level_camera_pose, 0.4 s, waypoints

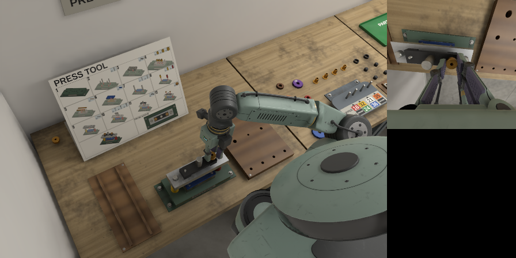R 118 927 556, -1 100 0, 80 1 60, 23. Base. Camera 1931, 5 82 57, 100 -6 0
R529732389499600500580501560023 B500500500

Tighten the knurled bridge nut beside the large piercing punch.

R530732389499600500598501479018
